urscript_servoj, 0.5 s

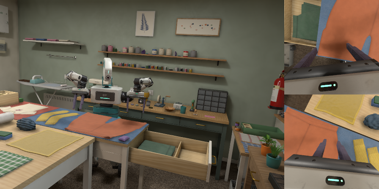R joints 135 16 -126 70 -63 70 -132, 630 -133 290, 46 -2 -89, -7 -100 -1, 46. L joints -32 137 41 82 124 -83 23, 522 344 275, 20 0 -98, 0 -100 0, 128. Torso joints 194. Base. Camera 2230 399 724, -99 0 -17, -2 100 8
servoj([2.3489, 0.2754, -2.1930, 1.2241, -1.0991, 1.2133, -2.3006]) # right
rq_move(164) # right
servoj([-0.5604, 2.3885, 0.7164, 1.4348, 2.1582, -1.4453, 0.3938]) # left
rq_move(0) # left
set_torso([0.194])
set_base([0.000, 0.000, 0.0000])

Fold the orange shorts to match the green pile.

servoj([2.1420, 0.2574, -2.2003, 1.0560, -1.2628, 1.0353, -2.3141]) # right
set_base([0.000, 0.000, -0.0002])
